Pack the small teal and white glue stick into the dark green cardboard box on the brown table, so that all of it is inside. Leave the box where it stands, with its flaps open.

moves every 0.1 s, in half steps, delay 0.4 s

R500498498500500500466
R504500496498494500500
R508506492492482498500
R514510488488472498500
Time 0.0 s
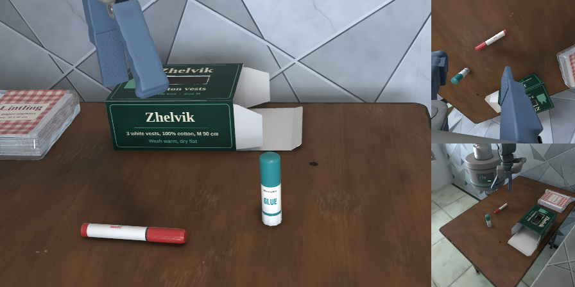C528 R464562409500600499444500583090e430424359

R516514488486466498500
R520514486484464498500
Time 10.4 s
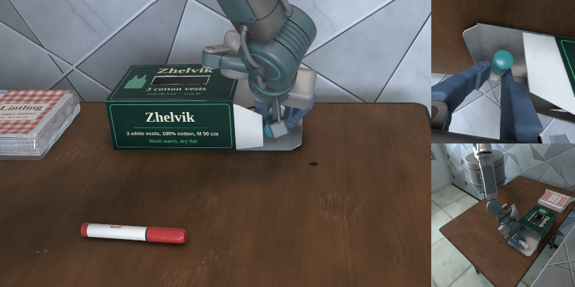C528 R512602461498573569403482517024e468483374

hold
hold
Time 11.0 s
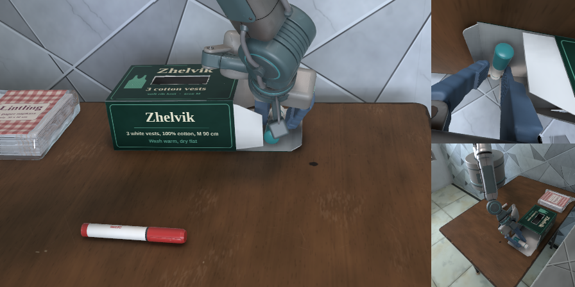C528 R512602461498573568403481517028e468483374

R514466496500494506488
R538478491500490510500
R556490487500488512472
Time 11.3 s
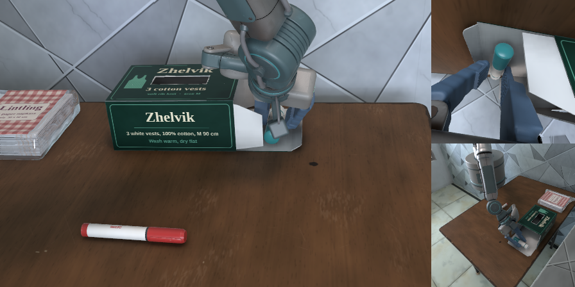C528 R512601461498573568403481517028e468482374

R558504481498486514500
R544514483498486514500
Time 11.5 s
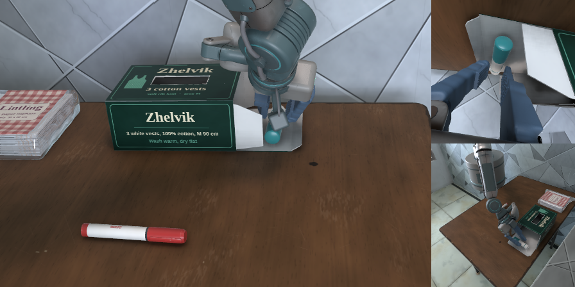C528 R512598461497573568403481516028e467480374

R524522489498488512500
R510526496500490510500
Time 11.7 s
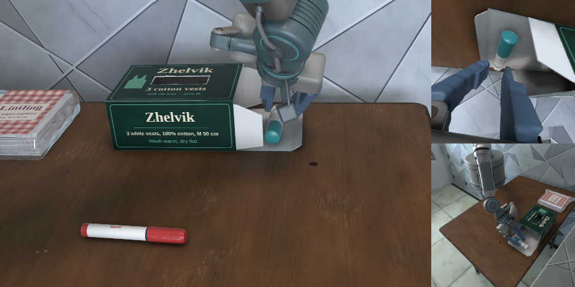C528 R515595461493573568403478513025e469481372

R492520500500492508500
R478514501500494506500
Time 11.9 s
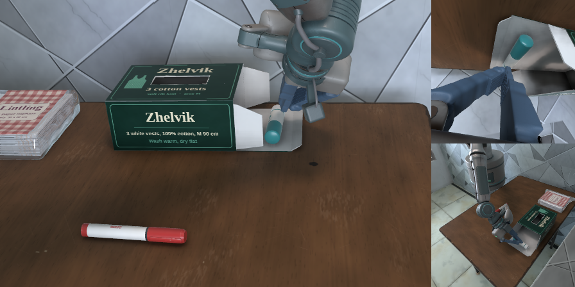C528 R522596459486573567404473509000e473488369

R460504505500492508500
R444500507500488512500
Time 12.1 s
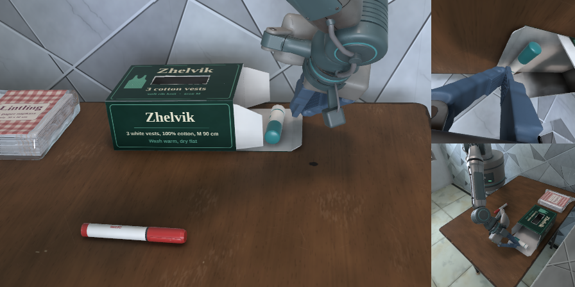C528 R525598458480573565405469505000e476497368

R436500510498486516500
R434498510498484516500
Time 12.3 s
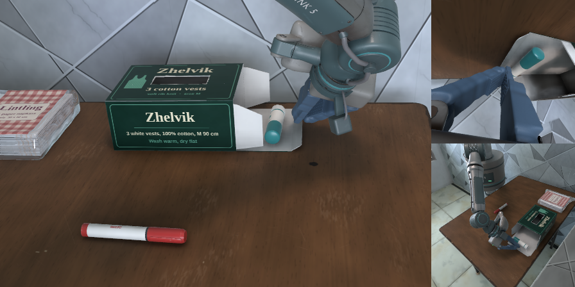C528 R525601458475572565406466502000e476504367

R434498508498484516500
R434498508498484516500
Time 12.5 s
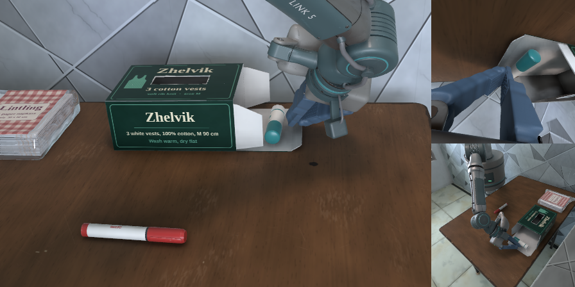C528 R522602459472572564407464500000e476505368

R434500508498486518500
R438500508498486516500
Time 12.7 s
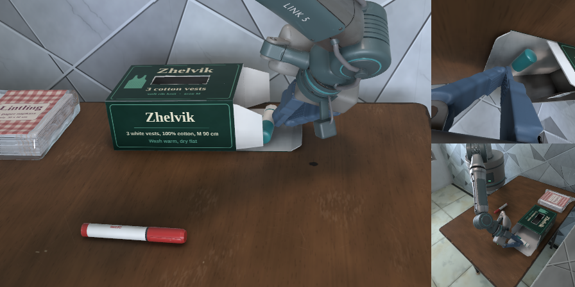C528 R516602460465570562409459495000e475506369

R460496503498490510500
hold
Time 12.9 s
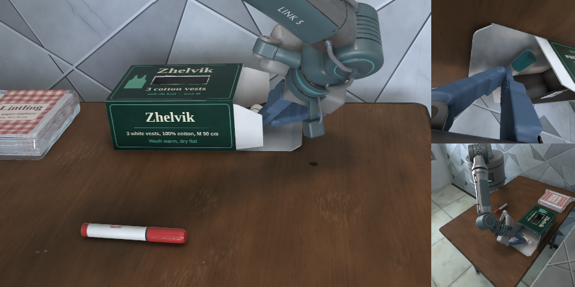C528 R509602461458569559412454491000e474508371

R496494496
hold
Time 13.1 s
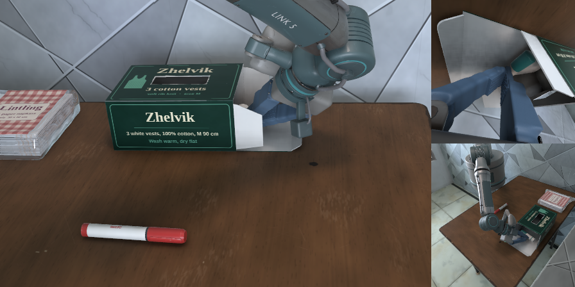C528 R503603462451566556415449487000e472511372

hold
hold
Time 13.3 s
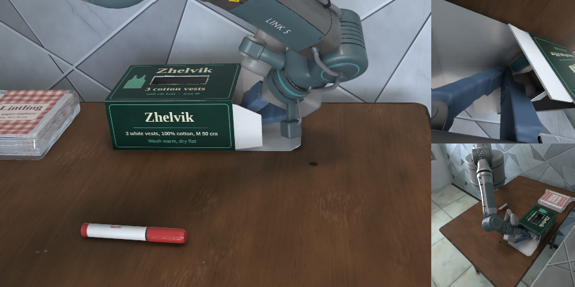C528 R498603463446565554418445484000e471514373

R508490492502504500500
R522482485502506500500
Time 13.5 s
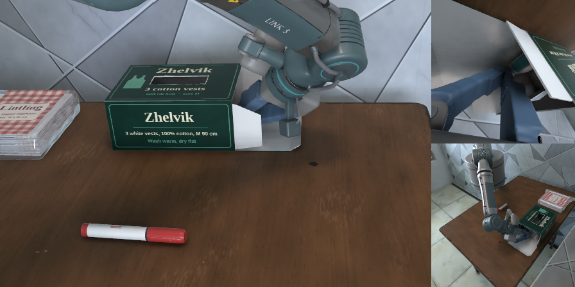C528 R498603463446565553418445483000e471514373

R543468473500510500500
R557460465500514500500
R573450456500518500500
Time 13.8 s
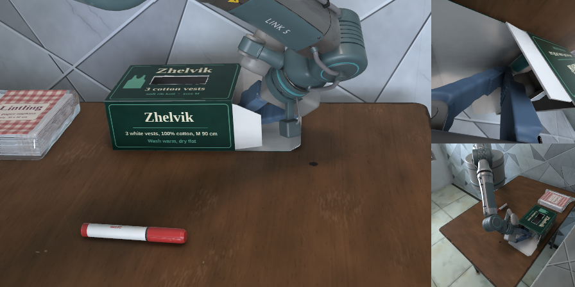C528 R498603463446565553418445483000e471514373

R581446452500518500540
R585444452500520500540
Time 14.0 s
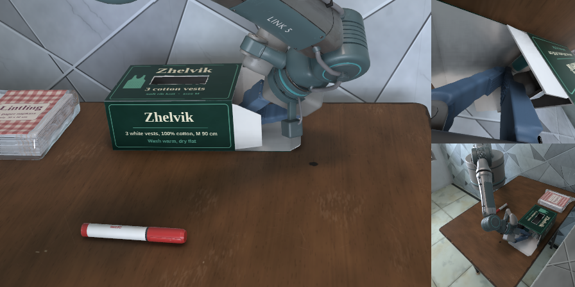C528 R500602462447564555418445485000e472512372

R581448454500520500540
R561456464500516500540
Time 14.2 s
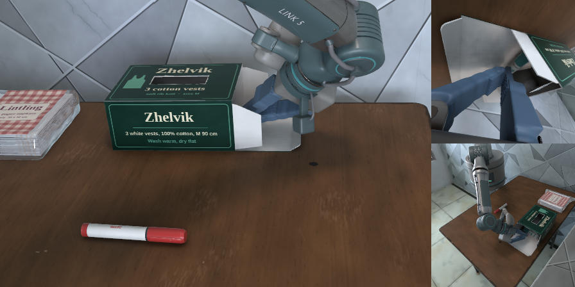C528 R506598459449564557417445489000e474509370

R539472475500510500523
R518484488
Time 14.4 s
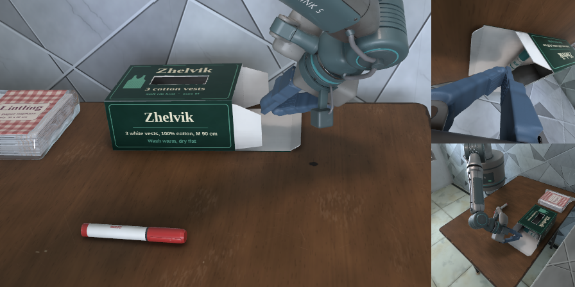C528 R514593454453564561417445494000e477505366

hold
hold
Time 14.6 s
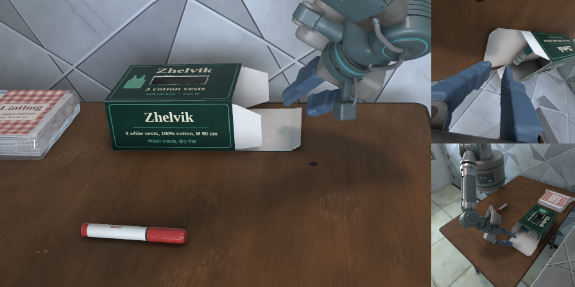C528 R523588450457564564417445500038e480501362

hold
hold
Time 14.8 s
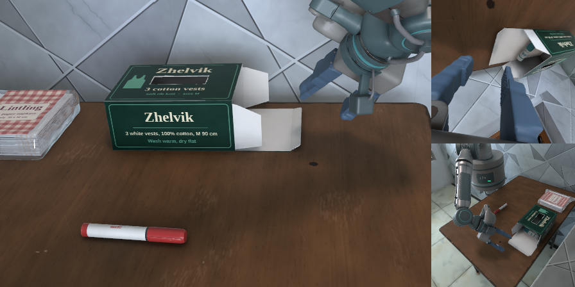C528 R527585447460564565417444503061e481500360

hold
R494496500
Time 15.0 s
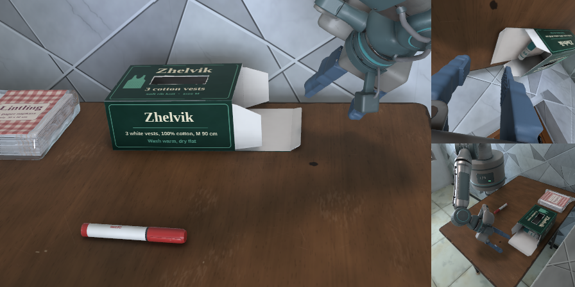C528 R528585446460564566417445504061e482500359

hold
hold
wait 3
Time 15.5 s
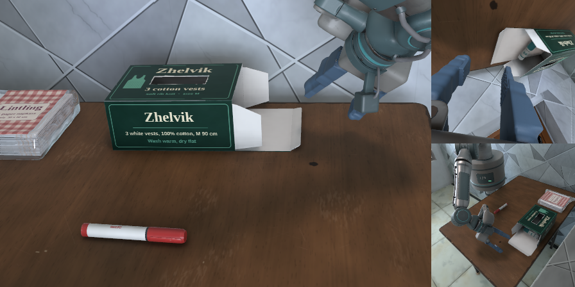C528 R528585446460564566417445504061e482500359

hold
hold
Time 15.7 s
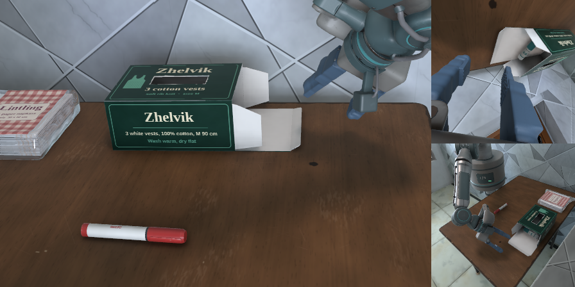C528 R528584447460564566417445504061e481499359

hold
hold
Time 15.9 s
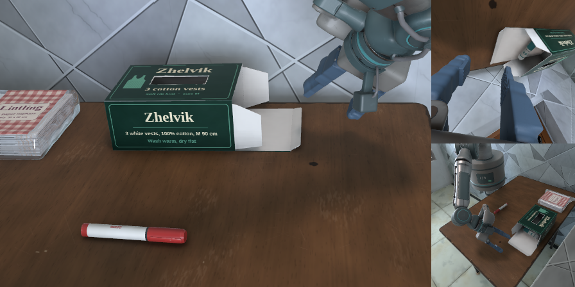C528 R528584447460564566417445504061e481499359

hold
hold
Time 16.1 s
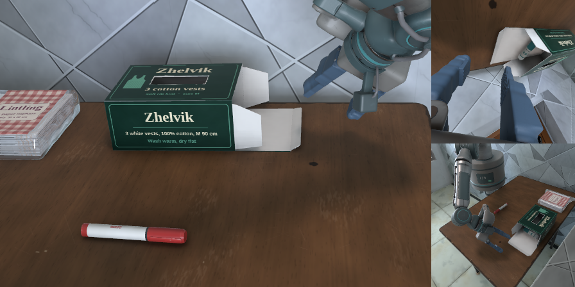C528 R528584447460564566417445504061e481499359

hold
hold
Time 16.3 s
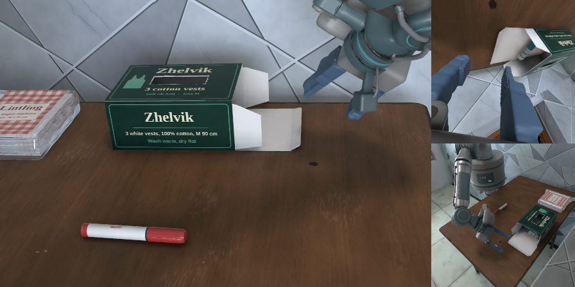C528 R528584447460564566417445504061e481499360

done
